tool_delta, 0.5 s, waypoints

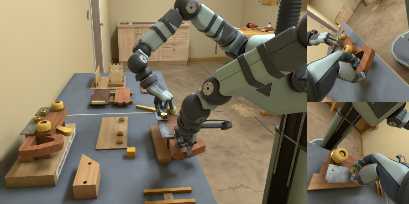R 38 389 859, 0 100 0, 89 0 -45, 17, tips 12 24 104, 20 54 105, 5 52 105, -9 36 46. L 100 421 670, 0 100 -1, 15 -1 -99, 18, tips 13 -24 104, 21 -57 105, 6 -53 105, -8 -36 47. Base. Camera 1357, 0 37 93, 100 0 0

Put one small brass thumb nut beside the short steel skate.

R500501500500501637485t504515496i499490497m500497499r500499500 L500499500500500500485t499477492i499512496m499510496r500500500 B500500500
